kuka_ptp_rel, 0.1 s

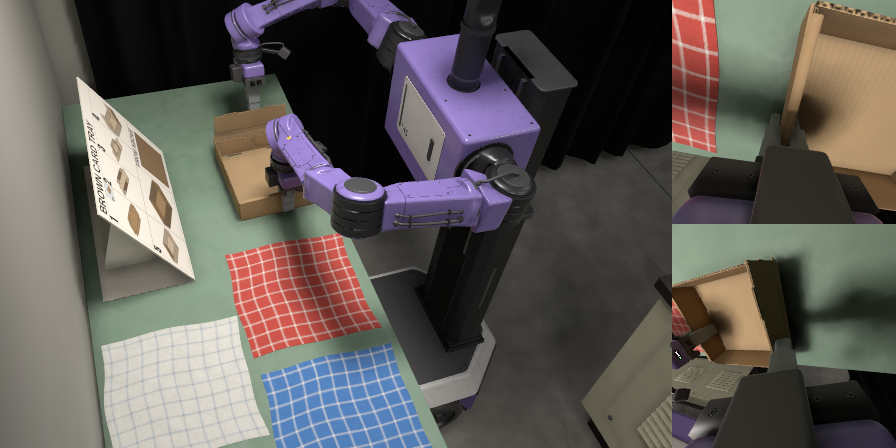R joints 108 90 75 119 -42 -101 58, 405 -339 115, 0 30 -95, 4 -95 -30, 0. L joints 98 2 73 93 -57 -89 117, 394 -88 24, 0 3 -100, 4 -100 -3, 13. Torso joints 683. Base. Camera 706 937 1185, -26 -60 -75, -94 33 7

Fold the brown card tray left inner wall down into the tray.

R: PTP_REL {A1 0.20, A2 -1.28, A3 -0.11, A4 1.52, A5 -1.68, A6 -0.13, A7 2.83}
L: GRIP(7.4)
